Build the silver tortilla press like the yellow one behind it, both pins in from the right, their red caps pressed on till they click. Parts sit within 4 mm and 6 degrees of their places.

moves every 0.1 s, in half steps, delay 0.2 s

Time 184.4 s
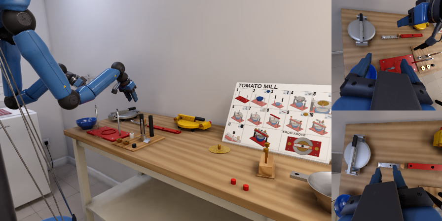C513 R450561594522584550588504454034e384543512 L397547586573565519536487408083e286549575

R559498419513482490500 L549490462506524488500
R557498420514484492500 L530496477501514492500
R557498420512484493500 L511498491499506496500
R549496429509486493500
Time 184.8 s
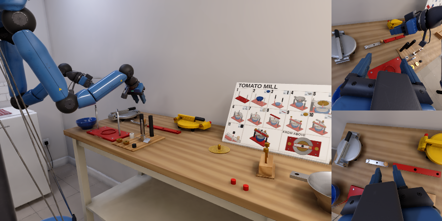C513 R464561576520577561594502466034e387544503 L410544577582557506515489402083e292549575

R538498445508490494500
R524498466505494496500
R510498487 L500500500
hold
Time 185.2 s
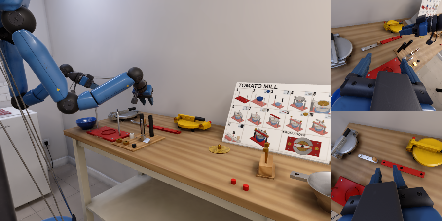C513 R474560562517571569597500476034e391543498 L410543577583556505514488402083e292549575

R498500501
hold
hold
hold
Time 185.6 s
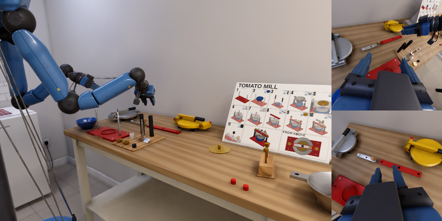C513 R474560561517571569597500476034e391543498 L410543577583556505514488402083e292549575

R502502499 L502498499
hold
hold
hold
B500498500
